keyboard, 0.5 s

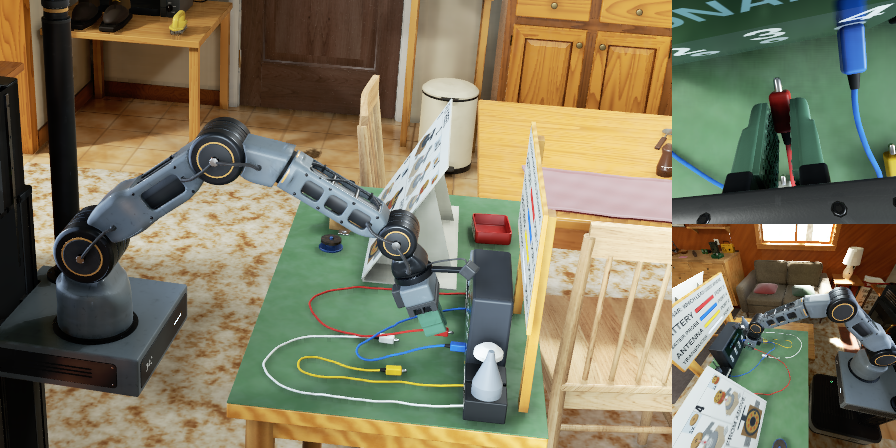R 230 999 1750, 41 91 -4, -12 1 -99, 13. Base. Camera 1056, 2 42 91, 100 -5 0

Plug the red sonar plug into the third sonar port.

> d9 s3 x13
